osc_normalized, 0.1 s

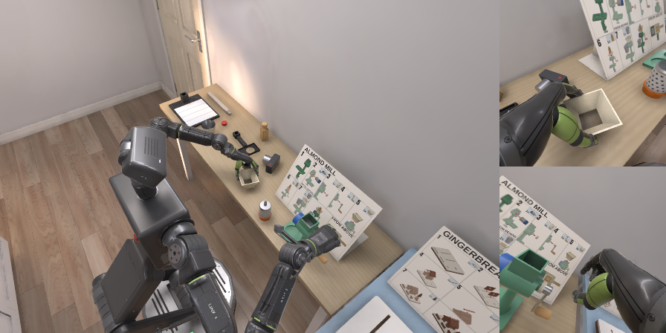R 461 -414 242, 47 -1 -88, 88 -1 47, 22, tips 15 21 124, 15 73 126, 6 43 74, -10 41 66, -22 39 60. L 493 116 51, -15 -45 -88, -95 32 0, 78, tips 15 -1 125, 24 -96 126, 6 -91 126, -10 -40 65, -21 -39 58. Base. Camera -35 -654 1166, 38 54 -75, 81 -58 0

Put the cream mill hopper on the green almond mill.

[0.000, 0.000, 0.000, 0.000, 0.000, 0.000, 0.55, 0.000, 0.000, 0.000, 0.000, 0.000, 0.000, 0.000, 0.000, 0.000, 0.000, 0.000, 0.000, 0.000, 0.000, 0.000, 0.000, 0.000, 0.000, 0.000, 0.000, 0.000, -0.24, 0.002, 0.007, 0.001, 0.000, 0.000, 0.000, 0.000, 0.013, -0.001, 0.000, 0.000, -0.007, 0.003, 0.000, -0.007, 0.000, 0.000, 0.000]
